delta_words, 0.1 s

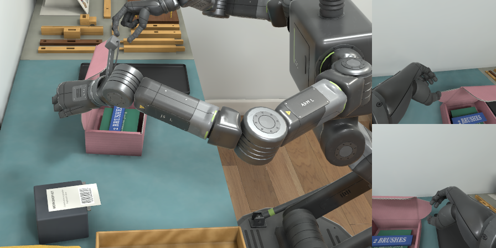R -143 716 1550, -41 77 -49, -90 -27 34, 28, tips 15 25 124, 24 68 125, 7 68 125, -10 40 66, -21 39 60. L -225 721 1192, -11 67 74, 99 1 13, 28, tips 15 -25 124, 21 -68 125, 4 -68 126, -12 -69 121, -27 -71 109. Base. Camera 1722, 3 55 84, 100 -5 0

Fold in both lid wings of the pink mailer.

R left 25 down 6 away 14 tipnear 7 ccw 4 tipright 6 close 1t500500500i500500500m500500500r500500499l501500500 L right 0 tipaway 0 close 1t500500499i500499500m500500500r500500500l499501500
